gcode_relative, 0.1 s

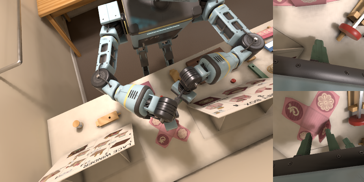R 608 -100 96, -3 10 -99, -100 -4 3, 36. L 513 -14 46, 11 -18 -98, -87 -50 -1, 0. Base. Camera 766 -182 798, -45 -4 -89, 21 97 -15

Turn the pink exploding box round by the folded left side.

T1 G91 G1 X-7.7 Y4.1 Z-3.0 A0.0 B-0.1 C-9.9 S36.0
T2 G91 G1 X0.0 Y0.0 Z0.0 A0.0 B0.0 C0.0 S0.1
